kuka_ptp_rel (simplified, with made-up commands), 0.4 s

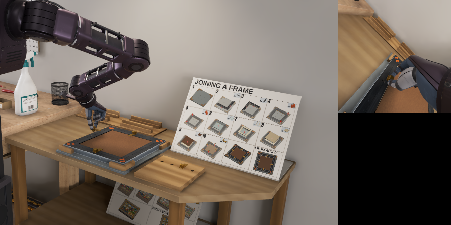R joints 68 43 -116 114 15 -72 112, 433 -141 61, -1 0 -100, 98 -21 -1, 2, tips 13 29 105, 14 51 105, 6 38 53, -9 36 47, -18 35 43. Torso joints 830. Base. Camera -907 -792 585, 92 24 -29, 27 -96 6

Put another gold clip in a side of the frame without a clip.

PTP_REL {A1 -0.98, A2 -1.65, A3 -0.03, A4 -2.08, A5 -0.08, A6 -0.18, A7 1.23}
GRIP(0.0)
